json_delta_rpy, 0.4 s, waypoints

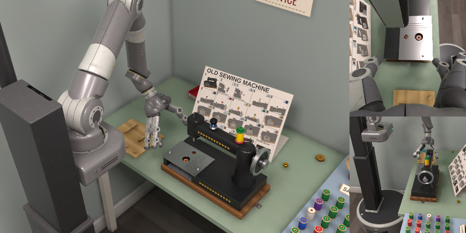R 485 18 145, 6 -59 -80, -100 1 -9, 134, tips 0 -80 176, 30 123 159, 0 78 178, -30 123 159. Base. Camera -525 -939 1321, 57 54 -62, 67 -74 -2

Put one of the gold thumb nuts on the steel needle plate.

{"arm": {"position": {"x": 1.7, "y": -0.9, "z": -1.1}, "rotation": {"roll": 0.0, "pitch": 0.3, "yaw": -0.2}, "thumb": {"thumb_x": 0.0, "thumb_y": 0.3, "thumb_z": 0.5}, "index": {"index_x": 0.0, "index_y": 1.5, "index_z": -1.0}, "middle": {"middle_x": 0.0, "middle_y": 0.1, "middle_z": 0.1}, "ring": {"ring_x": 0.0, "ring_y": 1.5, "ring_z": -1.3}}, "base": {"forward": 97.3, "left": -0.2, "turn_left": -0.2}}
